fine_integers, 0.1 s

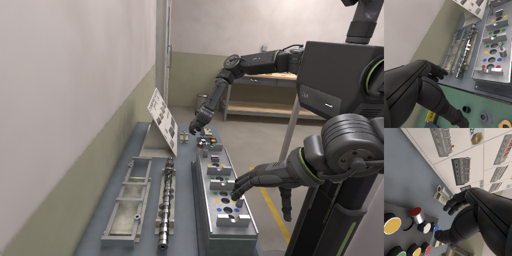R 406 -456 946, -51 -44 -74, 78 -60 -18, 39, tips 12 13 105, 20 65 105, 5 65 105, -8 34 55, -18 32 50. L 454 313 1152, 0 0 -100, -67 74 0, 81, tips 13 10 103, 18 -89 104, 3 -90 105, -11 -90 102, -24 -88 86. Base. Camera 679 625 1454, -19 -90 -40, -98 18 8
40564,-45559,94646,24619,13075,-10574,3883,1249,1337,10451,1998,6459,10547,525,6502,10535,-819,3365,5524,-1778,3239,5039,45355,31308,115150,-11260,29299,31,8060,1265,1033,10331,1773,-8904,10425,333,-8953,10525,-1054,-9012,10210,-2366,-8787,8574,0,0,0

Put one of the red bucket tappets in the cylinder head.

40335,-45996,91544,24513,12643,-10950,3871,1262,1335,10452,2017,6483,10544,521,6471,10527,-822,3372,5527,-1757,3236,5047,45296,31290,115150,-11255,29301,23,8060,1263,1033,10331,1775,-8904,10425,331,-8953,10525,-1056,-9012,10210,-2368,-8787,8575,-4,13,4
